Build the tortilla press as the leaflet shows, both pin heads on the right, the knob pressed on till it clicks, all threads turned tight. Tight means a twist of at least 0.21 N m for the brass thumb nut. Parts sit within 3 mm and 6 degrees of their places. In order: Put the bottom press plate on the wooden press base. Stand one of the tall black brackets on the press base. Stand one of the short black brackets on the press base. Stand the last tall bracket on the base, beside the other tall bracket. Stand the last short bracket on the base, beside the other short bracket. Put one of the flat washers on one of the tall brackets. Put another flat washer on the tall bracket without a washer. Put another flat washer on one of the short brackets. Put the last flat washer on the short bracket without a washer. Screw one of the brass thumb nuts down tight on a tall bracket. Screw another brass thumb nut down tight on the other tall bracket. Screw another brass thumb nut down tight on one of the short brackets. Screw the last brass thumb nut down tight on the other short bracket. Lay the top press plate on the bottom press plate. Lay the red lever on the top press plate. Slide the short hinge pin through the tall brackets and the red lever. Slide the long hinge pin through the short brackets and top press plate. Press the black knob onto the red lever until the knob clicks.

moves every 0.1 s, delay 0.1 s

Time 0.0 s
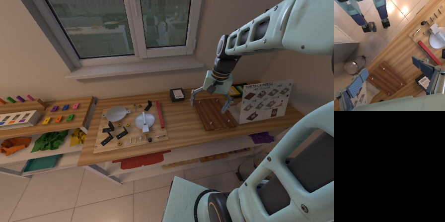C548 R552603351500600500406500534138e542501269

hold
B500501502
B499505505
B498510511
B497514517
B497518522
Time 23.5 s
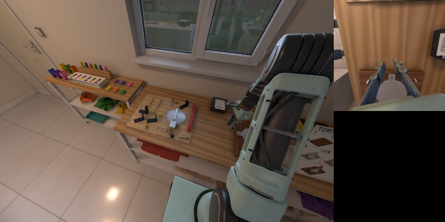C548 R605653360499600501506499600030e564524309

R451494510499482501500
R451495511499482500500
R450497511500481500500
R451497511500482501500
R451497511500482501500
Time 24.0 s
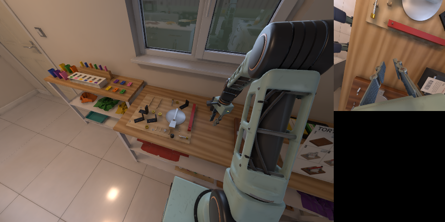C548 R578650366499600500470500595030e553520307

R452497511500482500500
R451497511500481500500
R450497511500481500500
R451498511500482500500
R450498511500482501500
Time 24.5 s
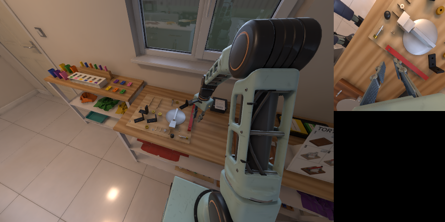C548 R551649372499600499439500579030e543520308

R451497511500482501500
R451497511500481500500
R451497510500481500500
R451497511500482500500
R452497511500482500500
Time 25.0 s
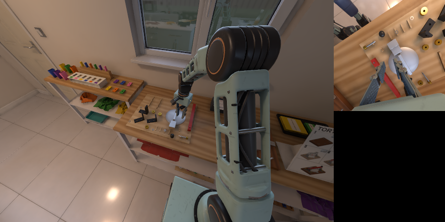C548 R523647379500600499415500553030e533523311

R451498511500482500500
R450498510500482501500
R451498511500482501500
R451498511501481501500
R451498511501481500500
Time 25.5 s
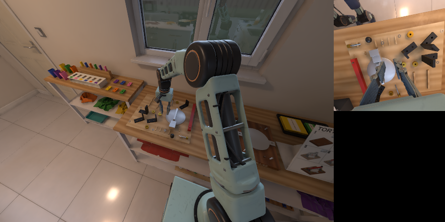C548 R499646384500600498403501524030e523530316

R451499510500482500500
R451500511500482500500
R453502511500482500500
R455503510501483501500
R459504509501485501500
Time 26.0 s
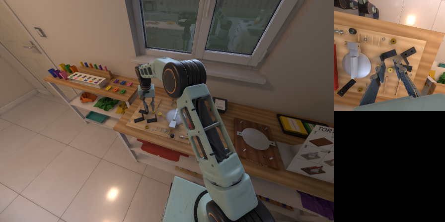C548 R472645390501600498401501488030e511544322

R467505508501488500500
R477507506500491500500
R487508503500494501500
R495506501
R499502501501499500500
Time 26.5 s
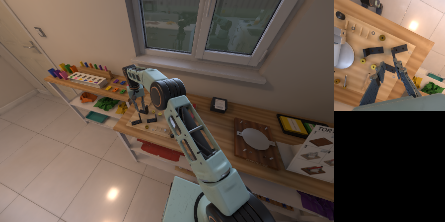C548 R454649395501600498407500464030e501558325

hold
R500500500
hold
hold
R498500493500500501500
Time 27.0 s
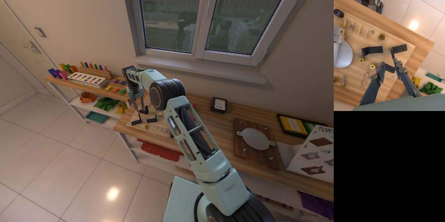C548 R453649395501600499407501463030e501558325

R496503485500501501500
R495511483501502501500
R495519486
R497521492
R499518498
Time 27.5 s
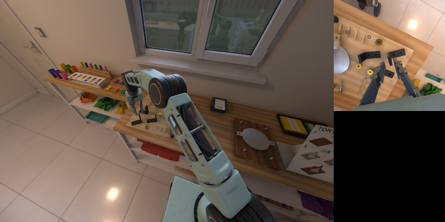C548 R452654388500600500406500465030e501553323

R500514500
R500510500
R500505500
hold
hold
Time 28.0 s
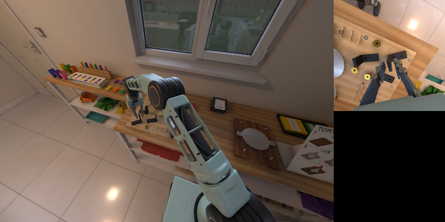C548 R451661388500600500406500465030e500556324

R500500500500500501470
hold
hold
hold
hold
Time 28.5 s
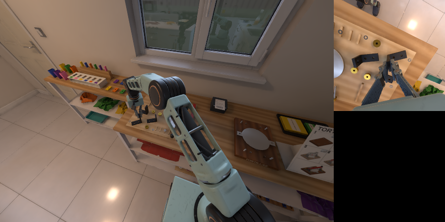C548 R451661388499600500406499465010e501556324

hold
hold
hold
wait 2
R501492500500501500500
R504483498
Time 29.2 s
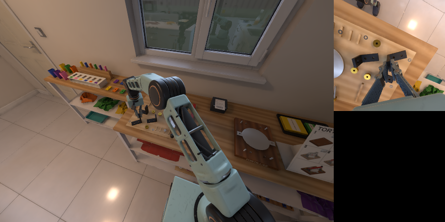C548 R452661388499600500406499465009e501556324

R516476494500502500500
R531476489500504500500
R543479485500505500500
R548483482499506500500
R550488482499506500500
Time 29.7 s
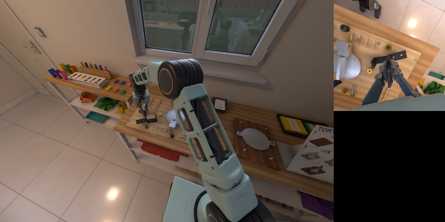C548 R466650382499600501404499472009e509540319

R551490482499505499500
R551492482499505499500
R550493482499506499500
R551495482499506500500
R551495482500505500500
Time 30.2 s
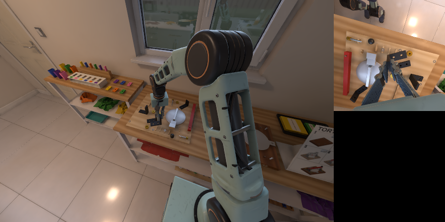C548 R494646372499600500402499482009e524524310

R552496482500506499500
R551496481499506499500
R551496482499505500500
R552496482499505500500
R552496481499506499500
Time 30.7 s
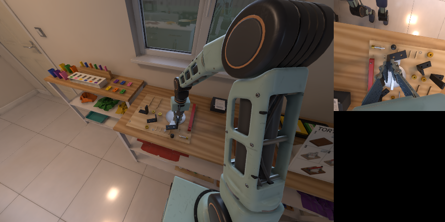C548 R523644362499600500400499493009e537514300

R550496482500506499500
R551496482500506500500
R551496482499506500500
R552497482499505499500
R551497482500505499500
